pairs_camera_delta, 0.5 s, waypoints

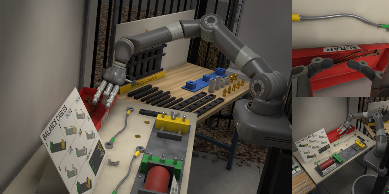R -185 32 2073, -34 94 11, -10 8 -99, 34, tips 0 -30 158, 30 125 157, 0 27 160, -30 125 157. Camera 1751, 13 -92 -38

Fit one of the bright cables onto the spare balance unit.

position x=+61 y=+70 z=-112 rotation rx=+9.7 ry=-31.4 rz=-17.0 grip=+1 thumb thumb_x=+0 thumb_y=+0 thumb_z=+0 index index_x=+0 index_y=+0 index_z=+0 middle middle_x=+0 middle_y=+0 middle_z=+0 ring ring_x=+0 ring_y=+0 ring_z=+0
